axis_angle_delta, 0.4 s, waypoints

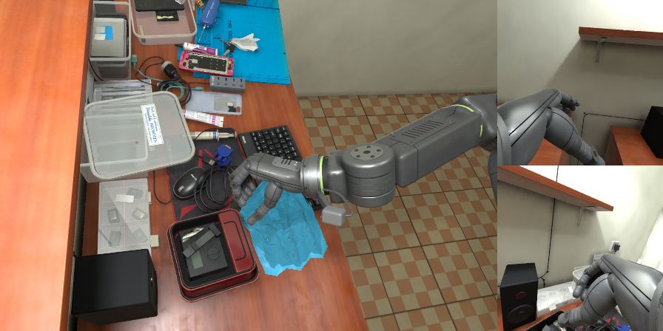R 456 -461 247, 56 19 -80, 64 -72 28, 19, tips 15 -1 104, 17 29 90, 4 32 88, -9 30 85, -17 32 79. L 457 -36 256, 40 -63 -66, -90 -41 -16, 81, tips 13 10 103, 18 -89 104, 3 -90 105, -11 -90 102, -24 -88 86. Camera 549 -256 725, -22 -47 -85, -97 17 16

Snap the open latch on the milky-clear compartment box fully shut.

right position: 12.4 -2.3 -10.7; rotation: -0.76 0.12 0.64 30.7; gripper: 2.0; thumb: 0.0 0.0 0.0; index: 0.0 0.0 0.0; middle: 0.0 0.0 0.0; little: 0.1 0.0 0.0
left position: 0.0 0.0 0.0; rotation: -0.82 -0.50 -0.27 0.1
